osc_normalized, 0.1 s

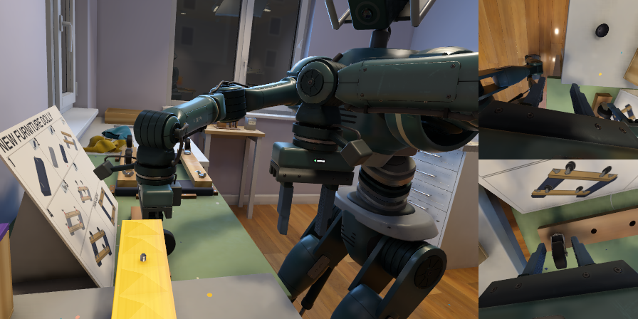R 520 108 69, 0 -1 -100, 4 -100 1, 50. L 314 262 170, 0 0 -100, 99 -15 0, 49. Base. Camera 563 661 370, -32 -92 -23, -95 30 11

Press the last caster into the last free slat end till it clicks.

[0.000, -0.002, -0.035, 0.000, 0.000, 0.000, 0.20, 0.000, 0.000, 0.000, 0.000, 0.000, 0.000, 0.11, 0.000, 0.000, 0.000]
